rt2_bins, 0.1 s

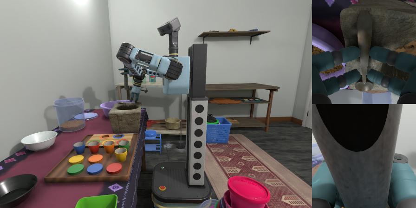R 525 -322 1075, 95 31 -5, 31 -95 0, 0, tips 19 12 115, 19 -17 84, -19 -20 80, -19 10 103. L 360 -76 842, 26 4 -96, -20 98 -1, 10, tips 19 14 108, 19 -12 108, -19 -12 108, -19 12 109. Base. Camera 118 1118 1106, 5 -97 -22, -100 -5 -2

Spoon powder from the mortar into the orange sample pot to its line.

0 128 128 128 128 128 128 255 128 128 128 128 128 128 128 128 128 128 128 128 128 128 128 128 128 128 187 128 128 128 128 128 128 128 128 128 128 128 128 128 128 128
